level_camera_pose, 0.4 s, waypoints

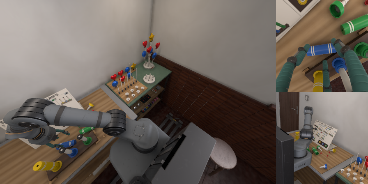R -556 743 157, -1 100 7, 66 -5 75, 76. Base. Camera 846, 0 78 63, 100 0 0
R361686289499600507566495575076 B500500500

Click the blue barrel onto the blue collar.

R360687286500600501571499571076 B500499500
